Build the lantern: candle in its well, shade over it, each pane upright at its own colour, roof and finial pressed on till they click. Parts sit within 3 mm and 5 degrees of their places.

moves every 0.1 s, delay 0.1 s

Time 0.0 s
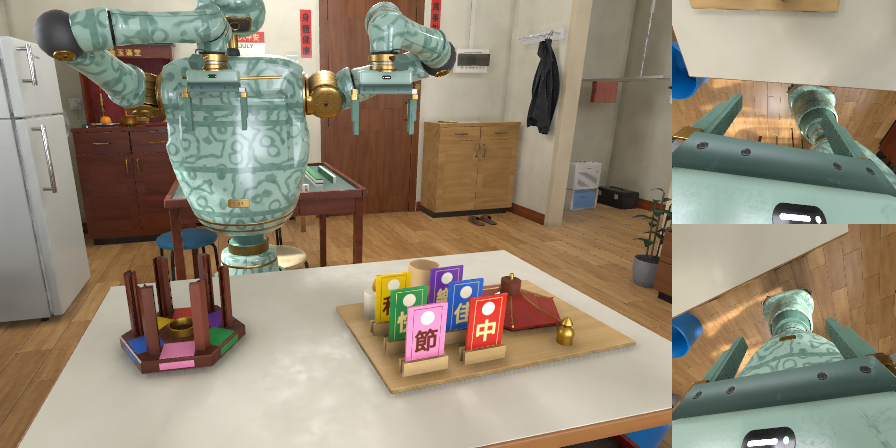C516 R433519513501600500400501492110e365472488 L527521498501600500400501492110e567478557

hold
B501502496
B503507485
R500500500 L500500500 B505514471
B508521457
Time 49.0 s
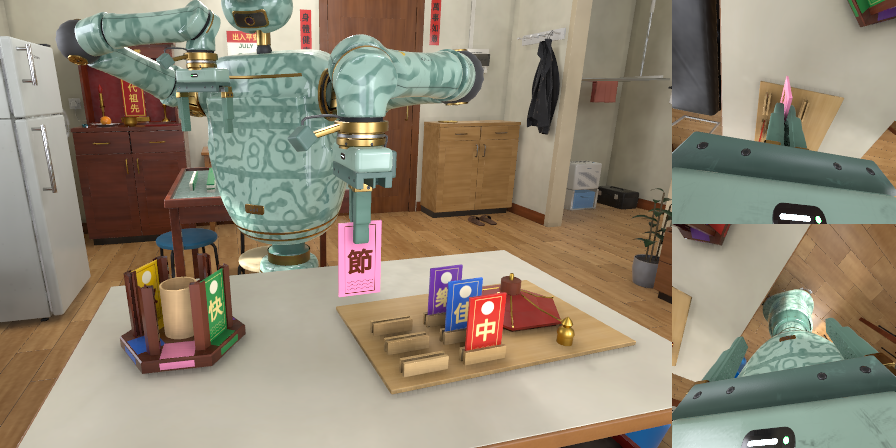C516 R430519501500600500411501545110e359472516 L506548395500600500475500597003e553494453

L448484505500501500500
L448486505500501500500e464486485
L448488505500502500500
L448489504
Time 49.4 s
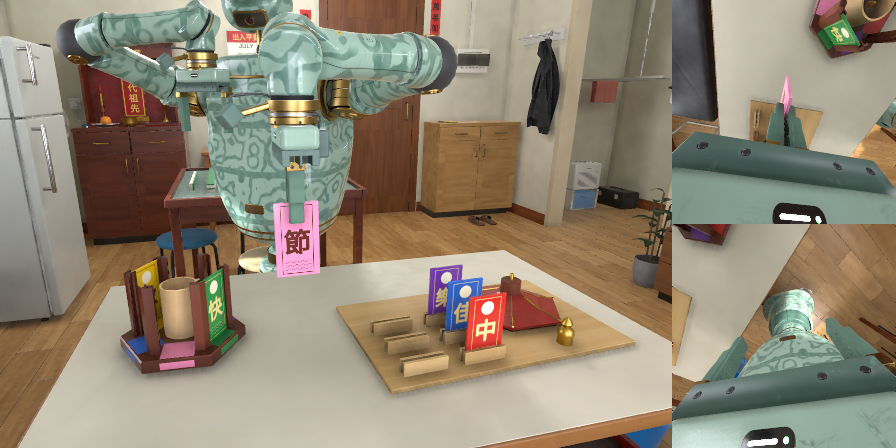C516 R429519501500600500411501545110e359472516 L484542397500600500477500597003e539489447

L447492505
L447494505500501500500
L447495505500502500500
L448497505
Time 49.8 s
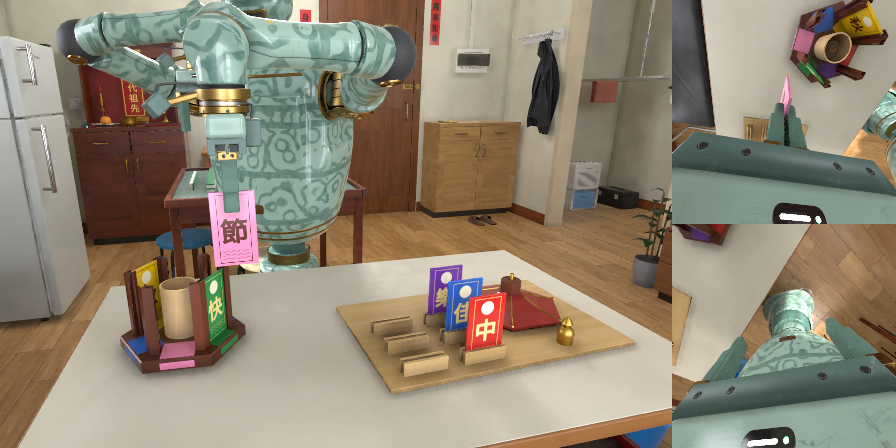C516 R429519501500600500411501545110e359472516 L462539399501600500478500598003e522486443

L453500504499501501500
L460503503499501501500
L471505503
L482507502
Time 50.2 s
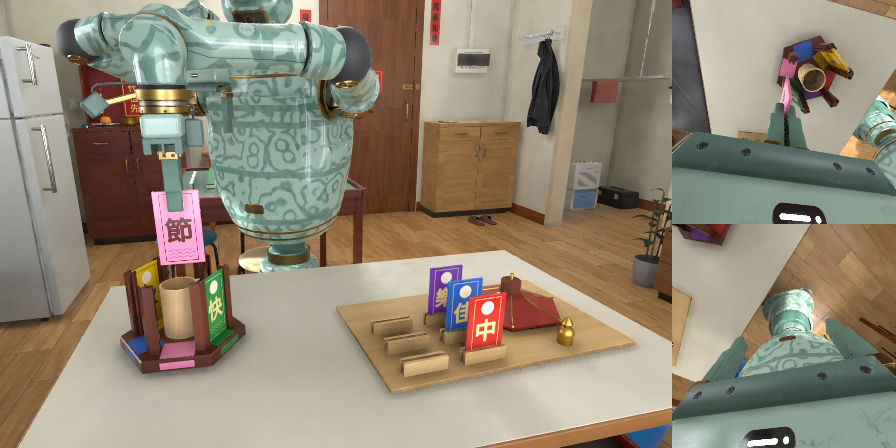C516 R429519501501600500411501545110e359472516 L443539401500600500480500598003e504486442

L491506501
hold
hold
hold
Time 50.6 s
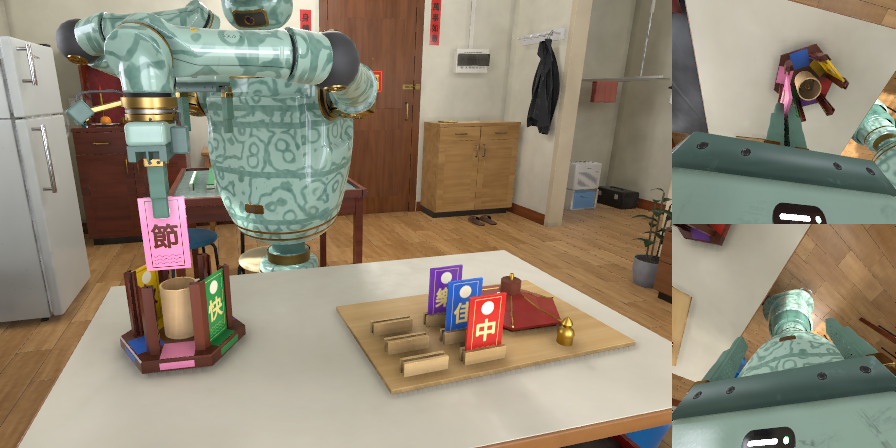C516 R429519501501600500411501545110e359472516 L439542401500600500480500598003e499488443

hold
L500505501500501500500
L500511501
L500513500
L501513500
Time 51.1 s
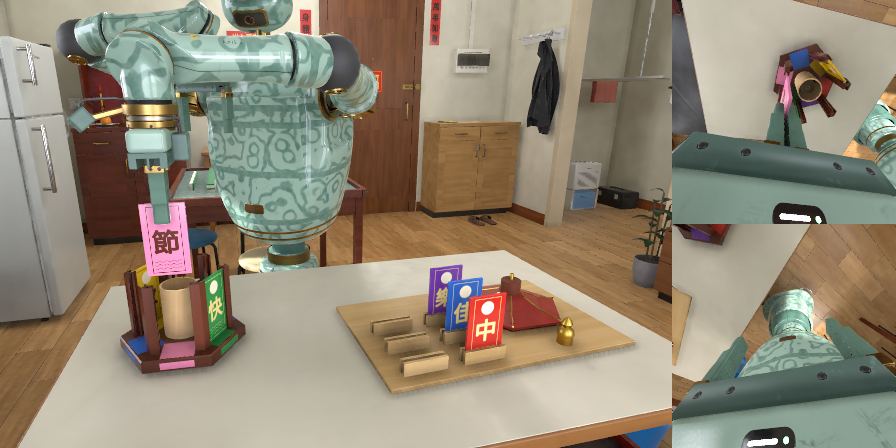C516 R429519501501600500411501545110e359472516 L439544401500600500481500598003e499489442

L501513501500500501500
L500514501e502504499
L500519501
L500525500
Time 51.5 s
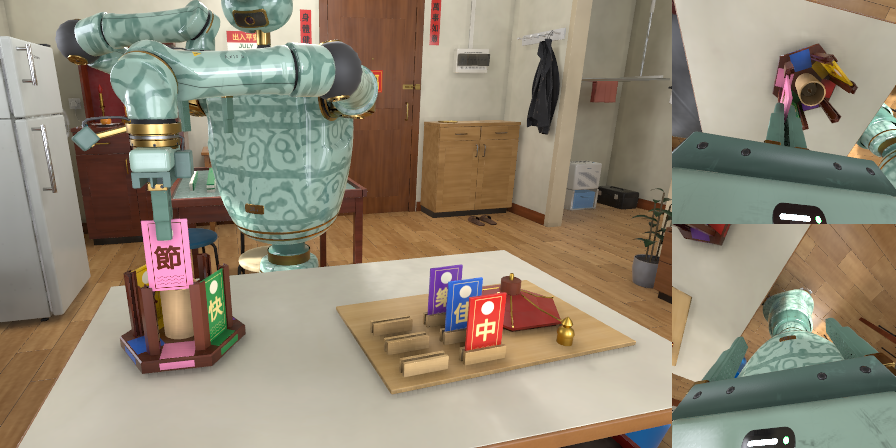C516 R429519501501600500411501545110e359472516 L439551401499600500481500598003e500491442

L500535500
L500541500
L500541501
L500534501
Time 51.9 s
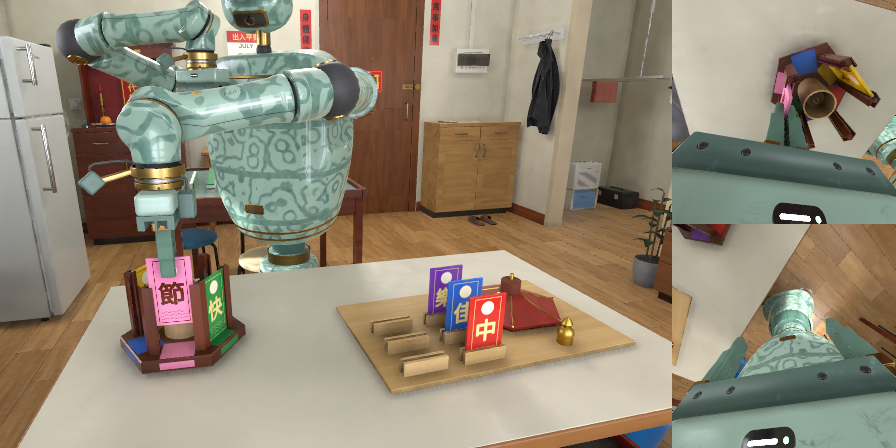C516 R429519501501600500411501545110e359472516 L439566401499600500481500598003e499499441

L500524501
L500515501500500500525
L501507500
hold
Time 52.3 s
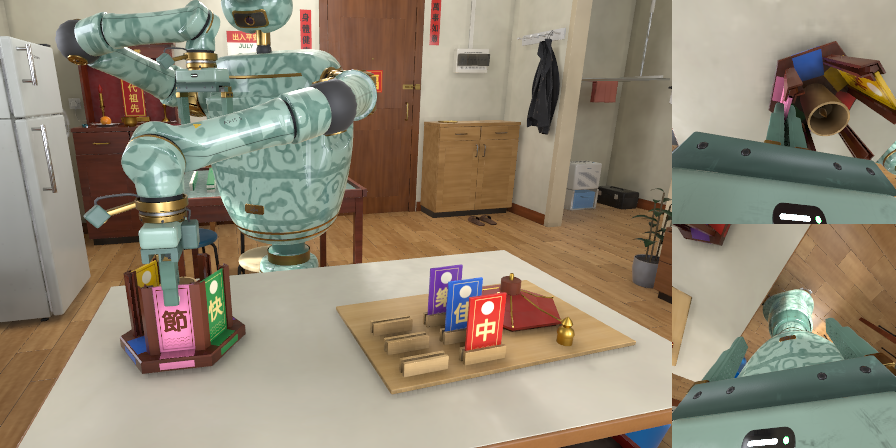C516 R429519501501600500411501545110e359472516 L439576401500600500481500598018e498505442

L500499500
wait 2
L500487501
L501473501
L502459501e507475499
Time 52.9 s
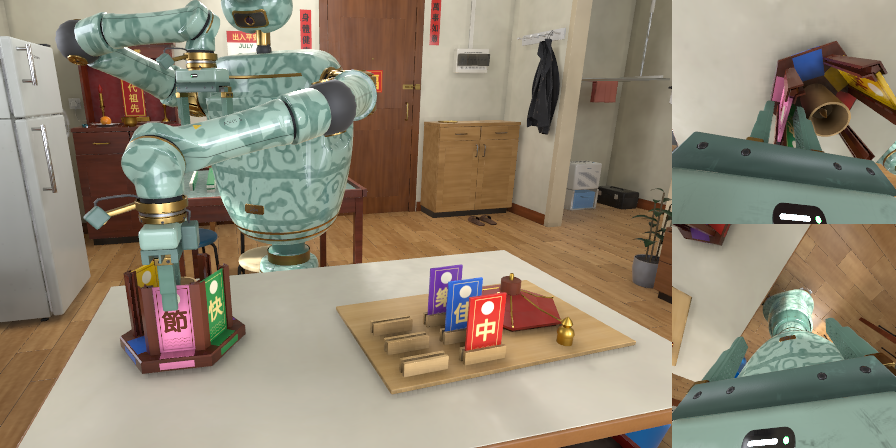C516 R429519501501600500411501545110e359472516 L439574401500600500481500598028e498505442

L505453502500499500500e509471499
L517455505
L532463509500499500500
L544474512501499500500
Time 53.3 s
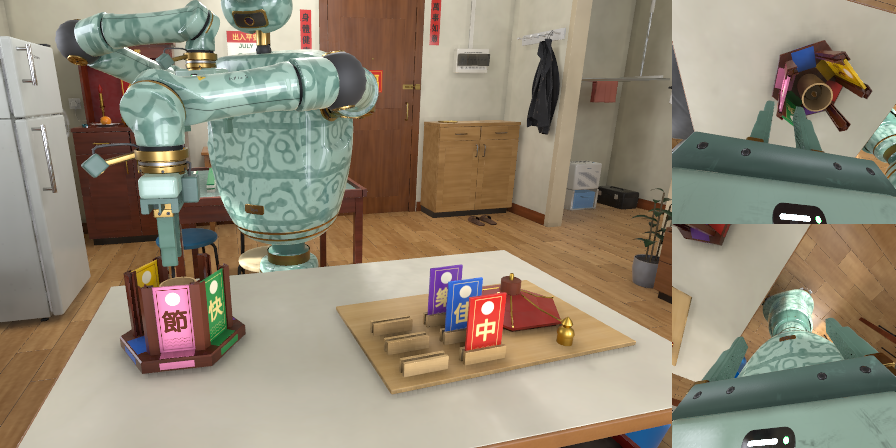C516 R429519501501600500411501545110e359472516 L442556402499600499480501598028e504494441

L551483513501498499500
L553491514
L554496515
L554500515501499500500
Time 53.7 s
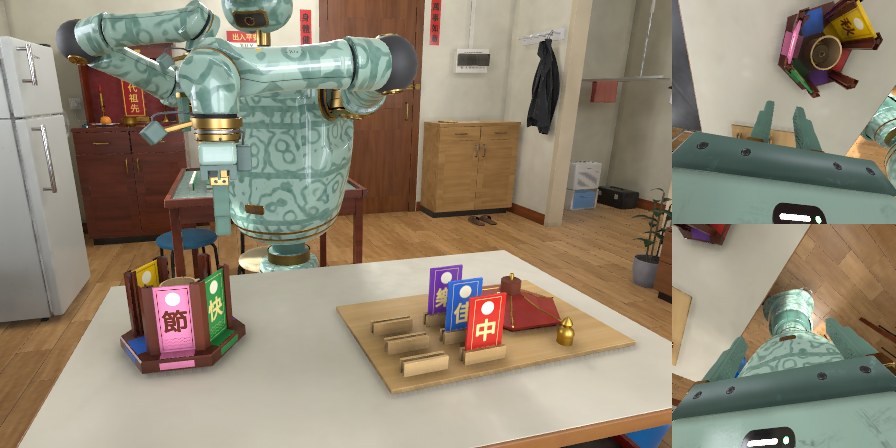C516 R429519501501600500411501545110e359472516 L462548407500600499478501598028e525489443

L554503515501498500500
L554506514
L554507514501499499500
L553508514
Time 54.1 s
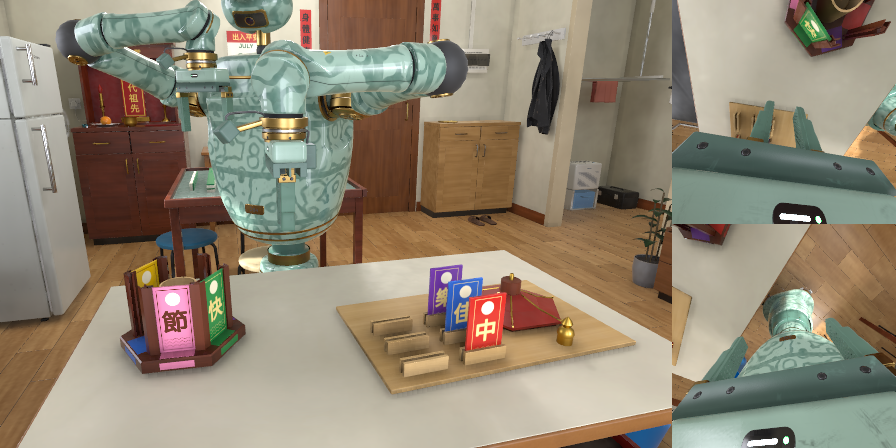C516 R429519501501600500411501545110e359472516 L484549413499600499476501597028e547491450

L553510514500499499500
L553512514
L552513514500498500500
L551514514
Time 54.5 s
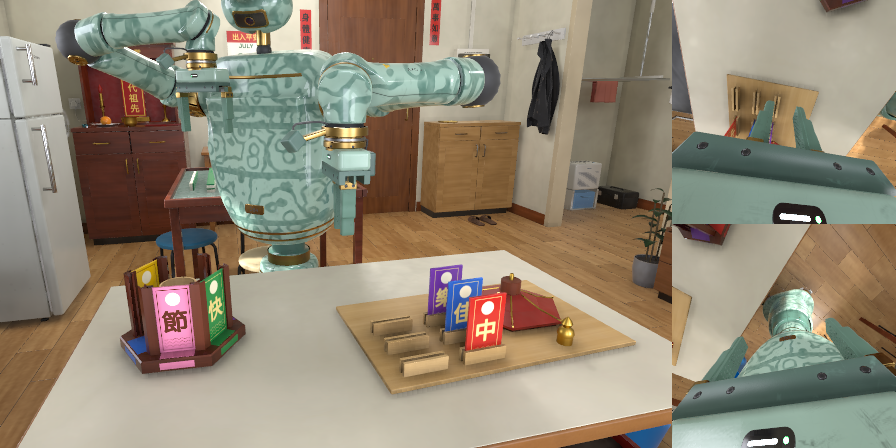C516 R429519501501600500411501545110e359472516 L507553418500600499475501597028e565496462

L551515513
L551516513501499499500
L550516513
L547517513500499499500
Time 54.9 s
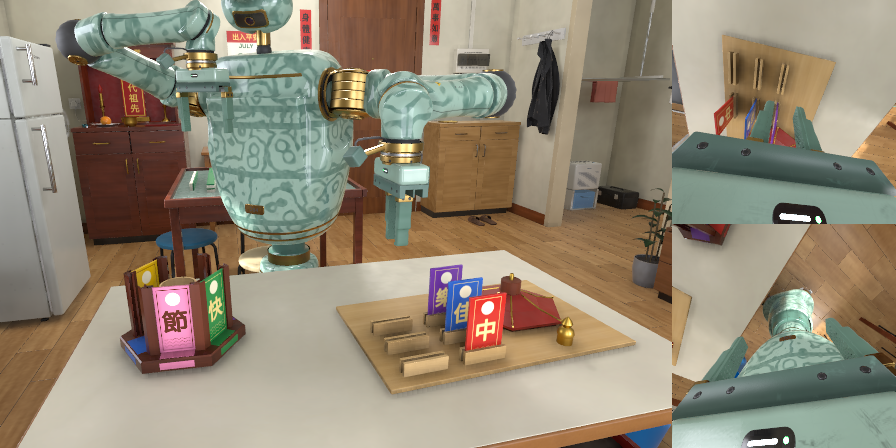C516 R430519501501600500411501545110e359472516 L528560423499600500473500596028e577501477

Re500499500 L542516511500499500500e514510530
L532513508500499500500e509509522
L520508505
L510504503
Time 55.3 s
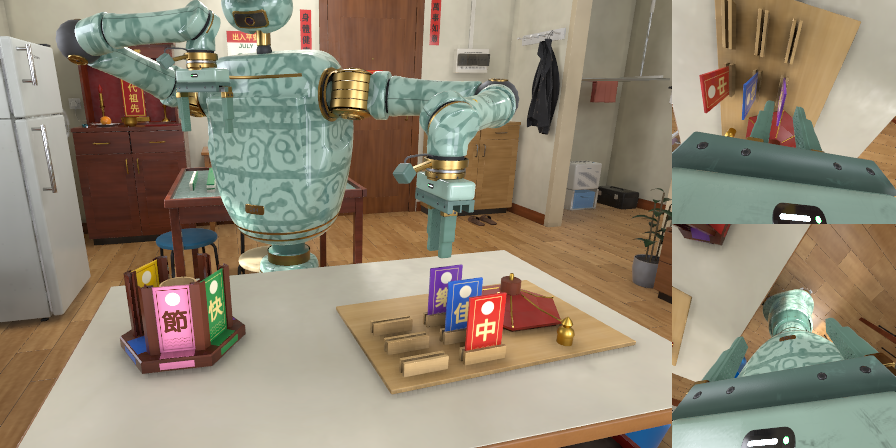C516 R430519502501600500411501545110e359472516 L546566428499600500472500596028e583505490

hold
hold
hold
L500507500
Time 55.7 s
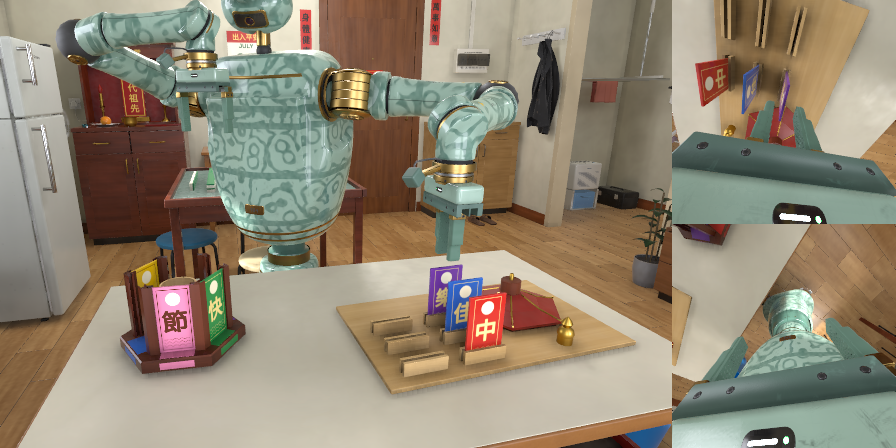C516 R430519501501600500411501545110e359472516 L549567429500600500472500596028e584505492

L500514500
L501521500
L501523500
L500519501
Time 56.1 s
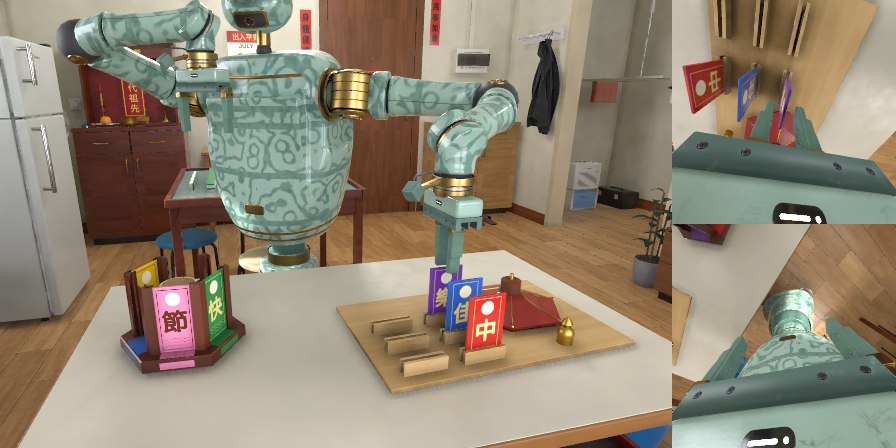C516 R430519501501600500411501545110e359472516 L549574429500600500472500596028e584505491

L499512500
L500506500
hold
hold
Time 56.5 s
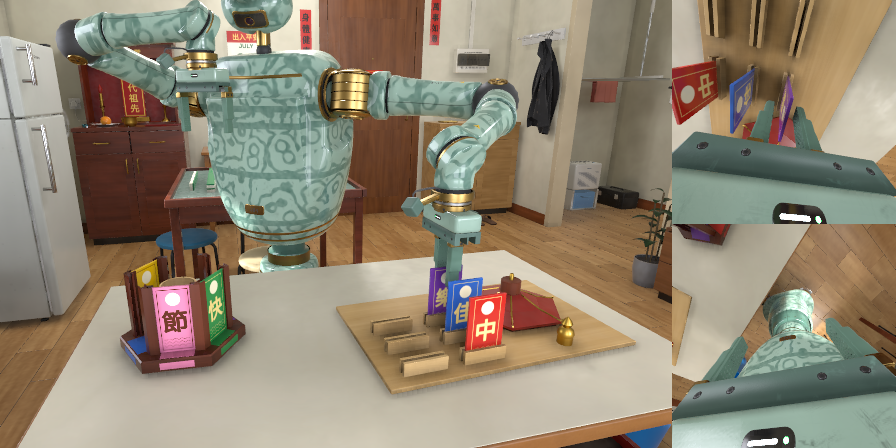C516 R429519501501600500411501545110e359472516 L549579428500600500472500596028e583505489

L500499501
hold
hold
L500499500500500500472
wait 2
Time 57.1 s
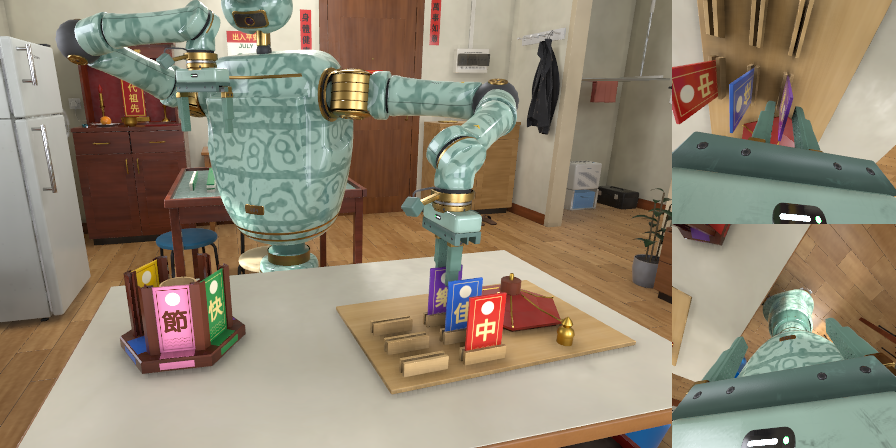C516 R430519501501600500411501545110e359472516 L549579429500600500472500596010e583505489

L500500501
L500495501
L500487501
L498476500500502500500
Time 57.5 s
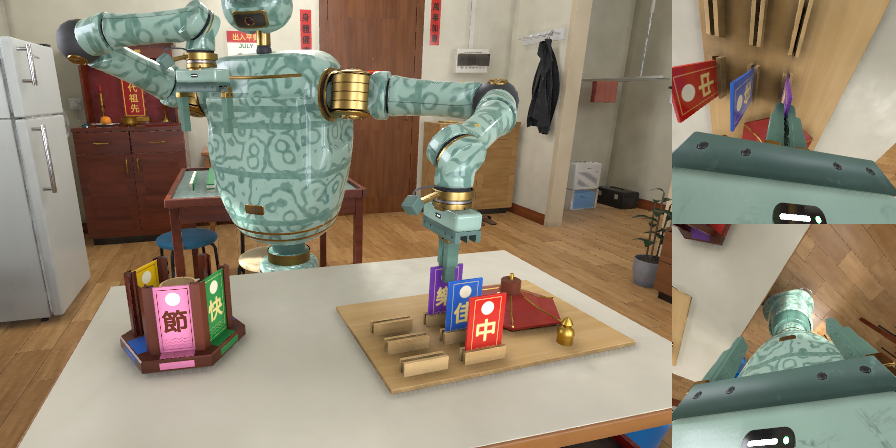C516 R430519501501600500411501545110e359472516 L549578429500600500472500596003e583505490

L494466500500506500500
L484461500500511500500e497500496
L471461500500514500500
L460466500500516499500
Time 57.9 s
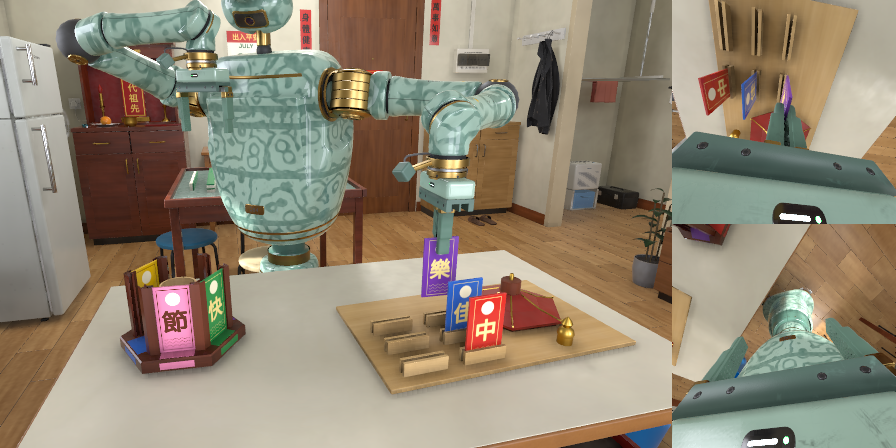C516 R430519502501600500411501545110e359472516 L544563429500600499482500598003e584505490

L453472500501516499500
L450477500501516500500
L449481500500517501500
L448484501500517501500
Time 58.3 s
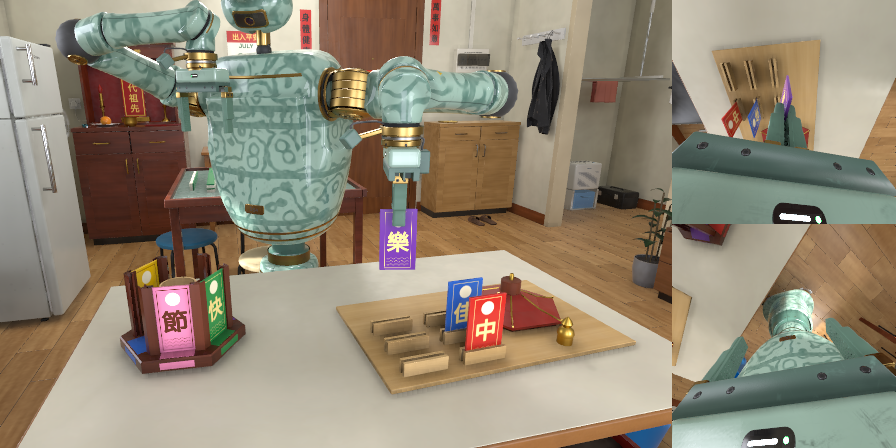C516 R429519501501600500411501545110e359472516 L524552428501600500506500600003e578501479

L447486500500516501500
L446488500500516500500e469484464
L446489500500516500500e465483466
L446490500500516501500e463483469
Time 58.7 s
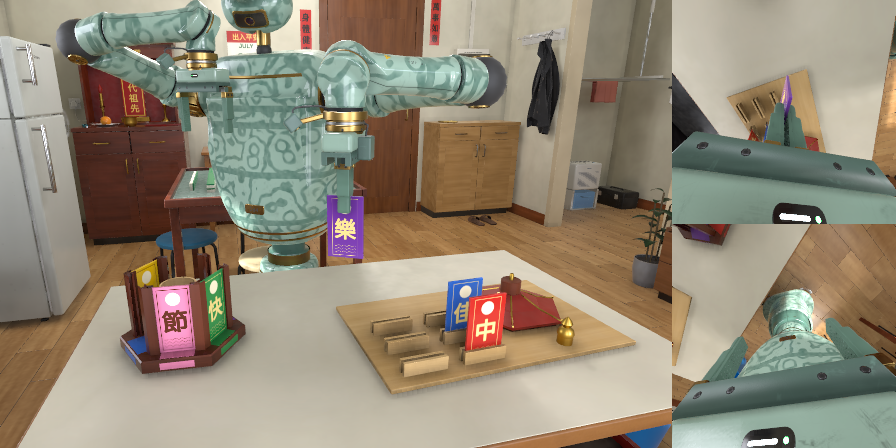C516 R430519501500600500411501545110e359472516 L502547428501600500530500595003e567496464

L446492500500516501500e460487471
L447493500500517501500
L446494500500517501500
L446495499499516501500
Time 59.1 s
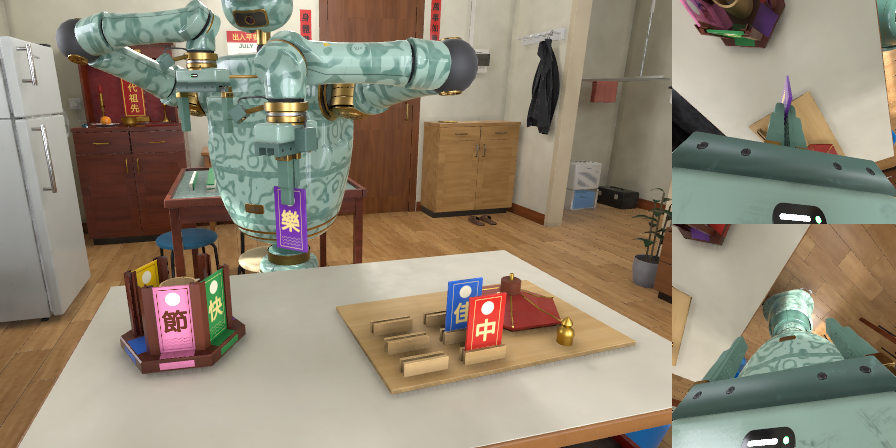C516 R429519501500600500411501545110e359472516 L479543428500600500552499585003e550489452

L446496499499516500500
L451497499499515501500
L458497499500512501500
L469498499500509501500
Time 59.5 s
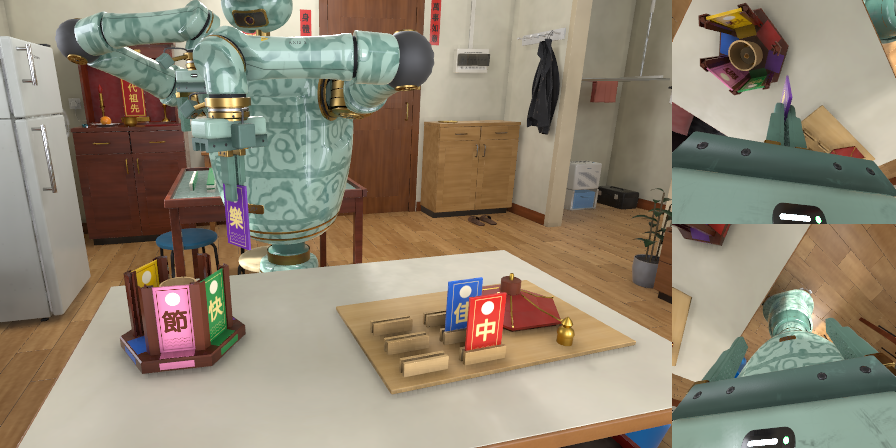C516 R429519501501600500411501545110e359472516 L457542428500600500570500571003e529487444

L479499500499506501500
L489500500499504501500
L496499500500502500500
hold
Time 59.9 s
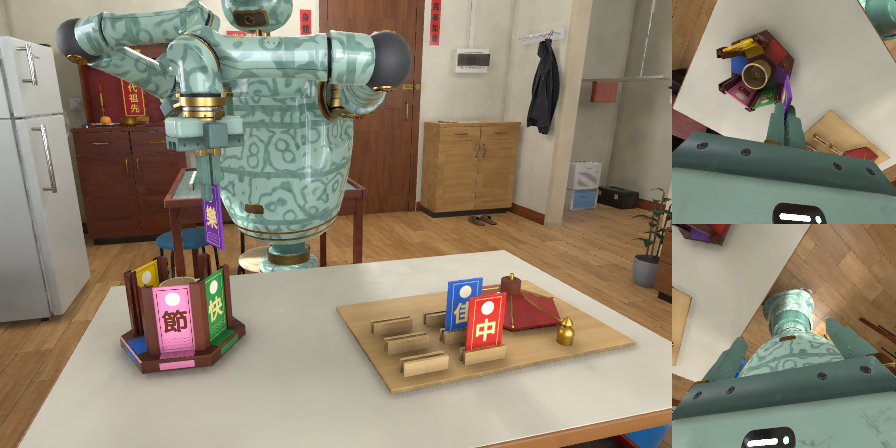C516 R429519501501600500411501545110e359472516 L449542428500600500576500565003e520488442

hold
hold
L499504499500499500500
L499508498500499501500
L499511499
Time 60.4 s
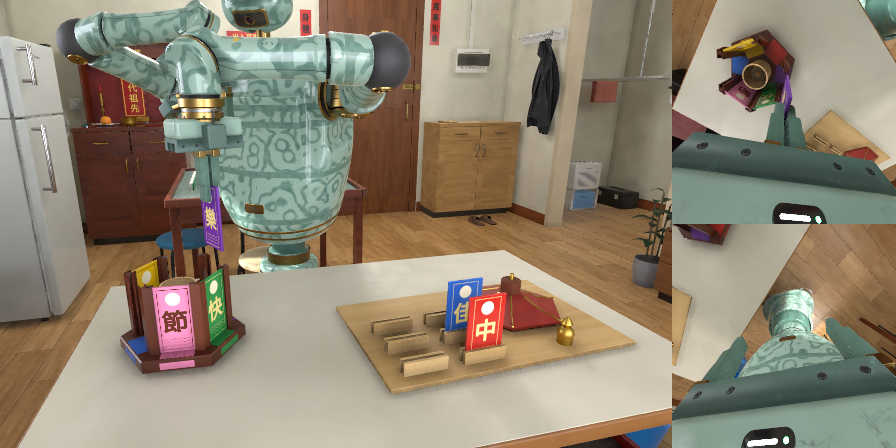C516 R429519502501600500411501545110e359472516 L448543428500600500575500566003e519488442

L500512500
L500514501
L500514501
L500517500
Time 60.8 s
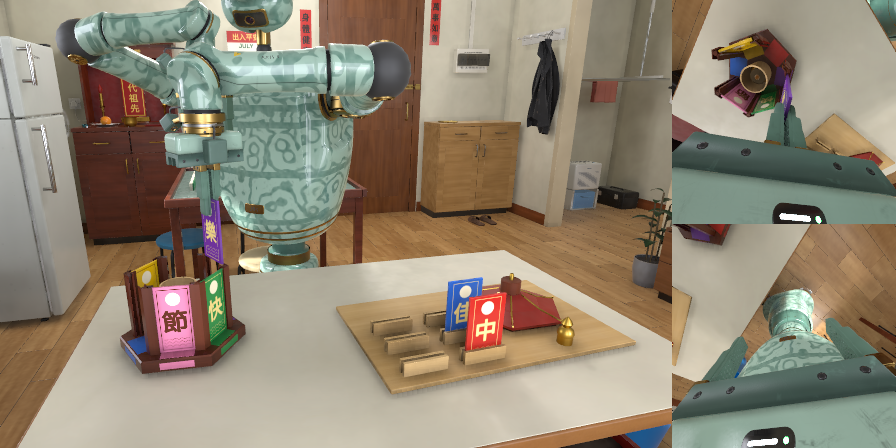C516 R429519501501600500411501545110e359472516 L448548427499600500575500566003e520491442

L500523500
L500534500
L500543500
L500542500
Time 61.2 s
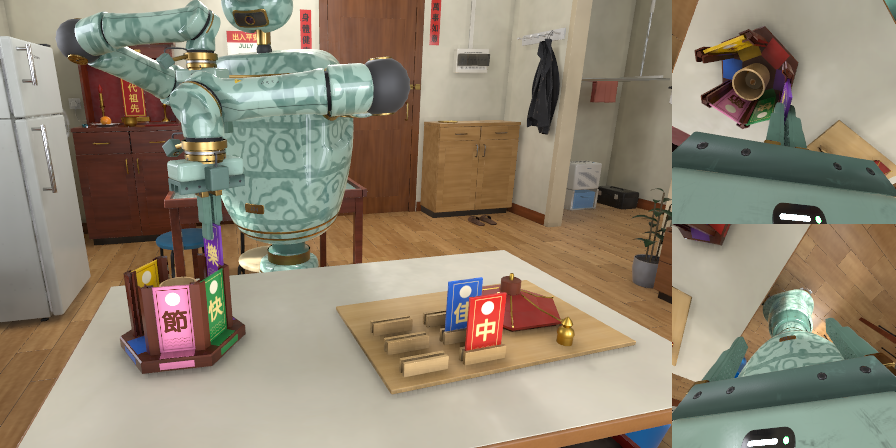C516 R429519502501600500411501545110e359472516 L448560427500600500575500566003e519498441

L500536500
L500526500
L501517500500500500525
L500508500
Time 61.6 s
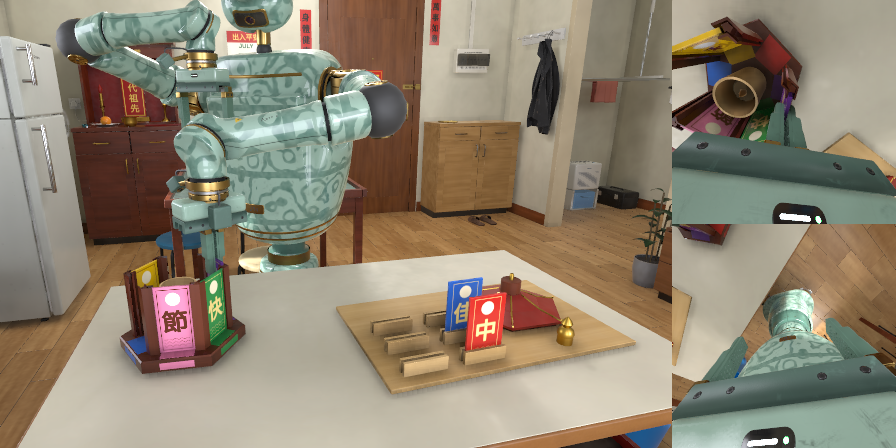C516 R429519501501600500411501545110e359472516 L448575427500600500575500566004e518507441

hold
hold
hold
hold
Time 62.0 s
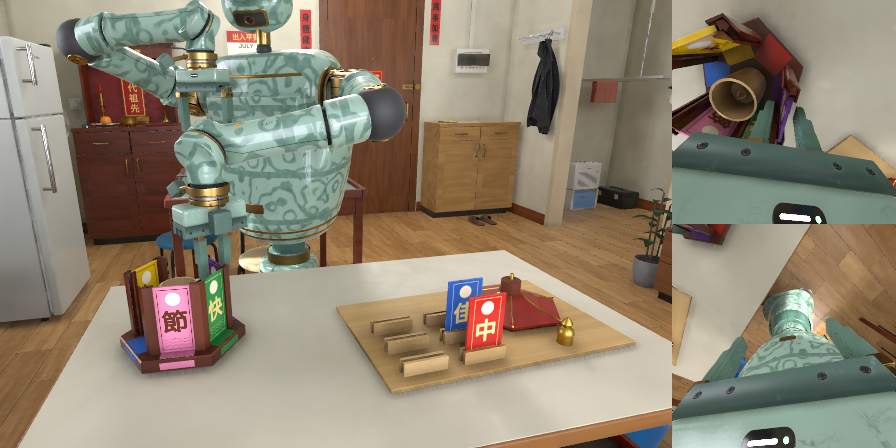C516 R429519501501600500411501545110e359472516 L448576427499600500575500566028e518508441

L501487501
L501474501500499500500
L501464500500496500500
L504463500500492500500
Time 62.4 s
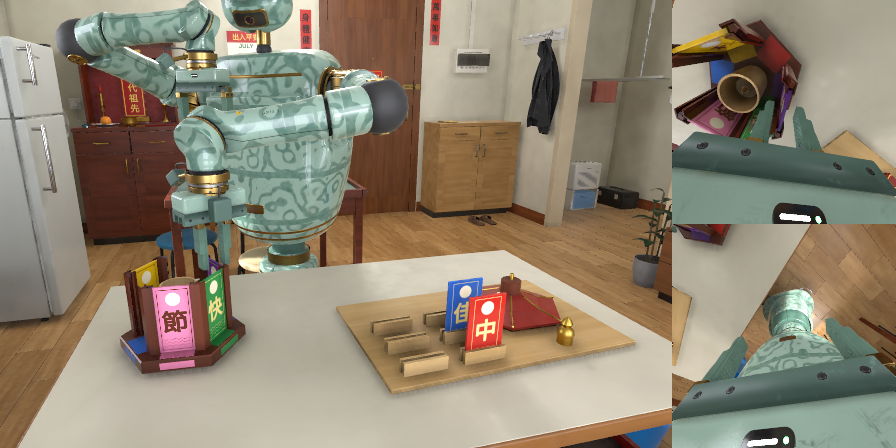C516 R429519501501600500411501545110e359472516 L448569427499600500574500567028e519505441

L518472498500489499500
L535483496500487499500
L547492495500486500500
L553498494500485500500e548496514
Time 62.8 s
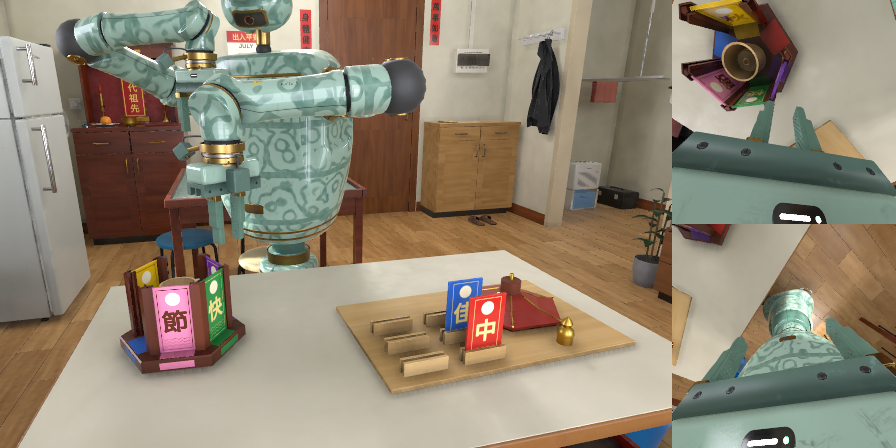C516 R429519501501600500411501545110e359472516 L458558426499600500562501578028e526498442

L555501494501484500500e546497517
L555502494501484499500
L555503494500484499500
L555504494500484499500
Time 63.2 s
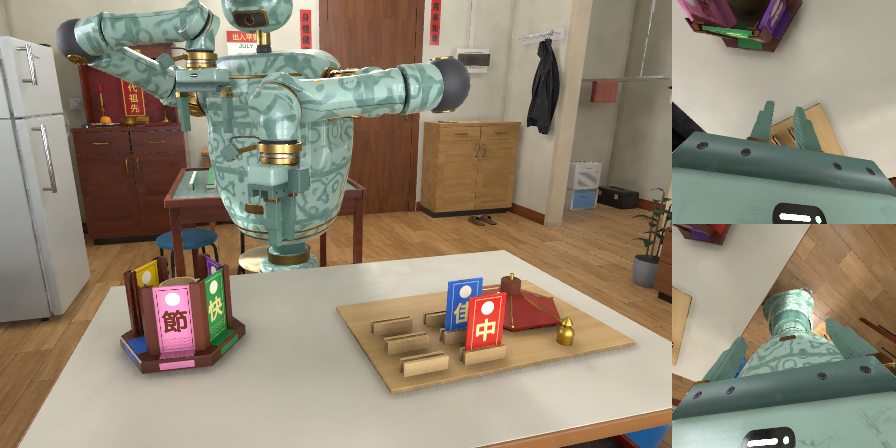C516 R429519501501600500411501545110e359472516 L481559423499600500543500590028e546497449

L555505494500484500500
L555505493500484500500
L555505494500484499500
L554505494500484499500
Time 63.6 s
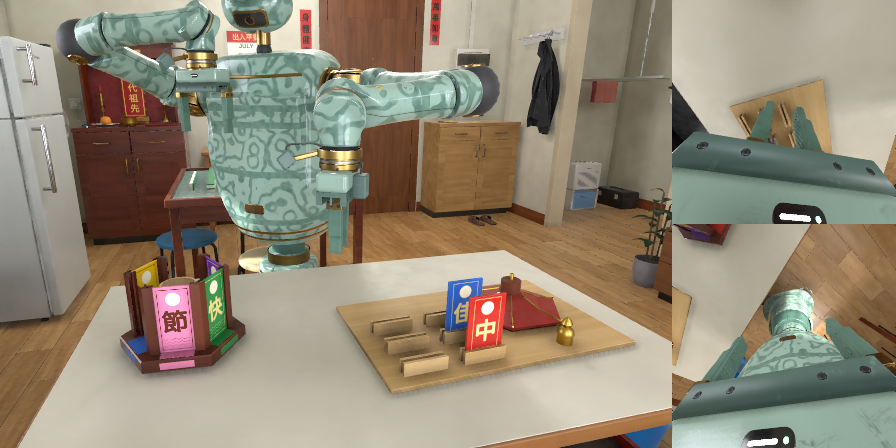C516 R430519501501600500411501545110e359472516 L505561420499600499520501598028e563499460

L554506493500484499500
L554506493500484500500
L555506493500484500500
L554507494500484499500
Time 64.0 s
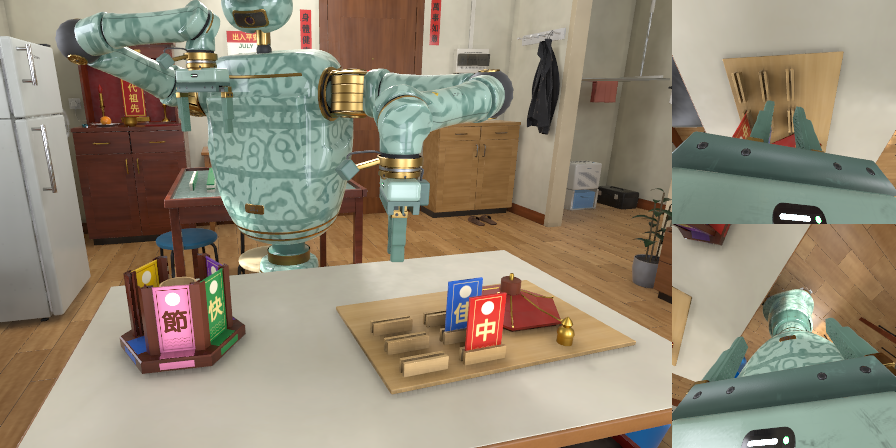C516 R429519501501600500411501545110e358472516 L528564417499600500497500600028e573501471

L552507494500485499500
L547506494500486499500
L536504496500489500500
L523503498500493500500
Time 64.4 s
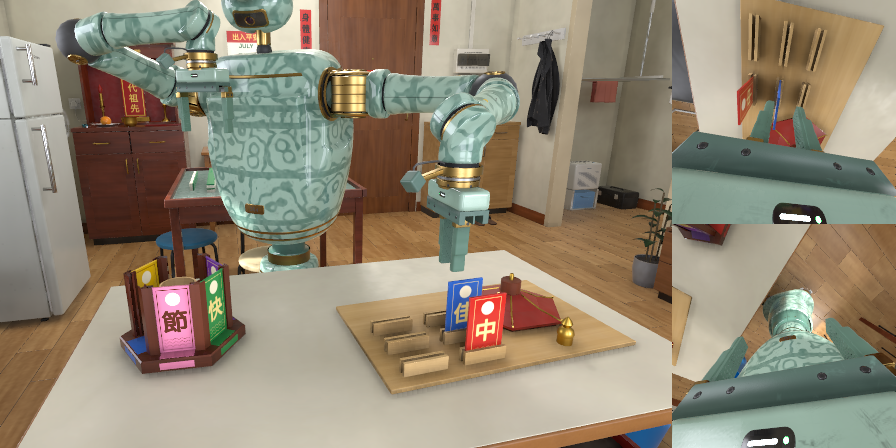C516 R430519501501600500411501545110e359472516 L549567415500600500475500597028e578501479

L511501499
hold
hold
hold
hold
